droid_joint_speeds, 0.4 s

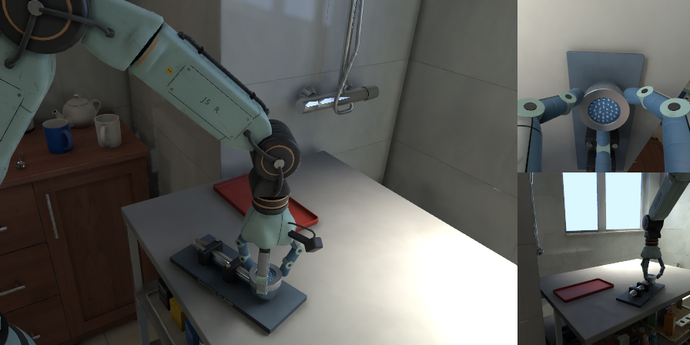R joints 30 18 105 7 48 168, 390 -232 926, 1 0 -100, -93 38 -1, 53, tips 0 -34 146, 30 17 146, -31 17 146. Torso joints 217. Base. Camera -33 -633 1462, 61 62 -49, 73 -68 4

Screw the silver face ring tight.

[0.00, 0.01, -0.01, 0.00, 0.00, 0.00, 0.56, 0.000, -0.057, 0.015, 0.068, 0.033, 0.023, -0.065, 0.037, 0.022, 0.000, 0.000, 0.000, 0.000]
